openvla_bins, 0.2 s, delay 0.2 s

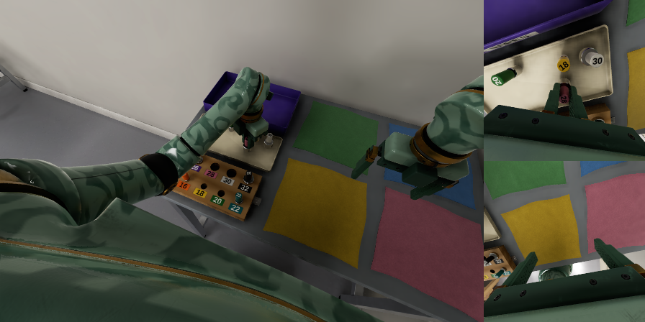R 305 46 435, 0 52 86, 92 34 -21, 110. L 20 -62 656, -1 52 85, 60 68 -41, 18. Base. Camera 578, 0 -52 -86

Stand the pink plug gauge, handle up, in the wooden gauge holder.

128 128 128 128 128 128 255 116 129 111 128 128 128 35 128 128 128
